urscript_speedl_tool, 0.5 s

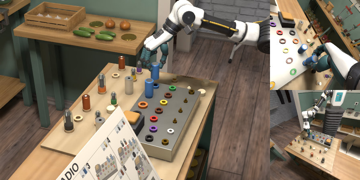R 73 729 1318, 0 100 0, -96 0 -27, 24, tips 15 27 124, 24 67 125, 6 66 125, -10 43 56, -22 42 51. Base. Camera 882, 0 53 85, 100 0 0

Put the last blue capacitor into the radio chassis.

speedl(in_tool([0.002, 0.000, 0.024, 0.00, 0.00, 0.02]), a=5)
rq_move(230)
set_thumb([0.000, 0.000, 0.000])
set_index([0.000, 0.000, 0.000])
set_middle([0.000, 0.000, 0.000])
set_ring([0.000, 0.000, 0.000])
set_little([0.000, 0.000, 0.000])
set_base([0.000, 0.000, 0.000])
